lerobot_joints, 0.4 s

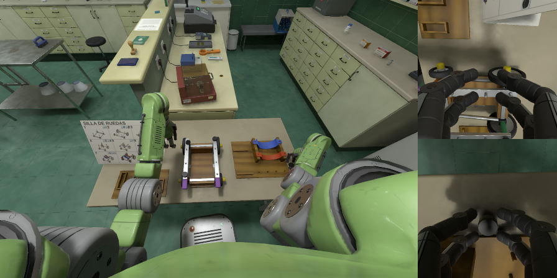R joints 52 7 50 26 150 98 -76, 380 -573 11, 1 0 -100, -99 10 -1, 25, tips 18 -21 147, 18 20 147, -18 21 147, -18 -20 147. L joints -9 -10 79 44 118 150 -59, 512 126 217, 0 0 -100, 99 -11 0, 24, tips 18 20 147, 18 -20 147, -18 -20 147, -18 20 147. Torso joints 812. Base. Head -8 56. Camera 104 -12 819, 55 -8 -83, -14 -99 0
{"right_j1.pos": 51.6, "right_j2.pos": 6.6, "right_j3.pos": 49.9, "right_j4.pos": 25.9, "right_j5.pos": 150.1, "right_j6.pos": 98.4, "right_j7.pos": -75.9, "right_grip.pos": 20, "right_thumb_x.pos": 18.5, "right_thumb_y.pos": -20.7, "right_thumb_z.pos": 146.9, "right_index_x.pos": 18.4, "right_index_y.pos": 20.3, "right_index_z.pos": 146.6, "right_middle_x.pos": -18.4, "right_middle_y.pos": 20.5, "right_middle_z.pos": 146.9, "right_ring_x.pos": -18.4, "right_ring_y.pos": -20.2, "right_ring_z.pos": 146.8, "left_j1.pos": -9.3, "left_j2.pos": -9.8, "left_j3.pos": 79.4, "left_j4.pos": 44.1, "left_j5.pos": 118.0, "left_j6.pos": 150.2, "left_j7.pos": -59.0, "left_grip.pos": 19, "left_thumb_x.pos": 18.4, "left_thumb_y.pos": 20.2, "left_thumb_z.pos": 146.7, "left_index_x.pos": 18.4, "left_index_y.pos": -19.9, "left_index_z.pos": 146.7, "left_middle_x.pos": -18.4, "left_middle_y.pos": -20.2, "left_middle_z.pos": 146.8, "left_ring_x.pos": -18.4, "left_ring_y.pos": 20.2, "left_ring_z.pos": 146.7, "t1.pos": 812.2, "forward.pos": 0.0, "left.pos": 0.0, "turn_left.pos": 0.0, "pan.pos": -8.0, "tilt.pos": 56.1}

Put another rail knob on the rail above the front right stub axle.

{"right_j1.pos": 51.6, "right_j2.pos": 6.4, "right_j3.pos": 49.9, "right_j4.pos": 26.0, "right_j5.pos": 150.1, "right_j6.pos": 98.4, "right_j7.pos": -75.9, "right_grip.pos": 10, "right_thumb_x.pos": 18.5, "right_thumb_y.pos": -13.3, "right_thumb_z.pos": 146.9, "right_index_x.pos": 18.4, "right_index_y.pos": 14.0, "right_index_z.pos": 146.6, "right_middle_x.pos": -18.4, "right_middle_y.pos": 13.4, "right_middle_z.pos": 146.9, "right_ring_x.pos": -18.4, "right_ring_y.pos": -13.0, "right_ring_z.pos": 146.8, "left_j1.pos": -9.3, "left_j2.pos": -9.7, "left_j3.pos": 79.4, "left_j4.pos": 44.0, "left_j5.pos": 118.0, "left_j6.pos": 150.1, "left_j7.pos": -59.0, "left_grip.pos": 19, "left_thumb_x.pos": 18.4, "left_thumb_y.pos": 20.0, "left_thumb_z.pos": 146.2, "left_index_x.pos": 18.4, "left_index_y.pos": -20.3, "left_index_z.pos": 146.8, "left_middle_x.pos": -18.4, "left_middle_y.pos": -20.6, "left_middle_z.pos": 146.9, "left_ring_x.pos": -18.4, "left_ring_y.pos": 20.5, "left_ring_z.pos": 146.8, "t1.pos": 812.2, "forward.pos": 0.0, "left.pos": 0.0, "turn_left.pos": 0.0, "pan.pos": -7.9, "tilt.pos": 56.1}
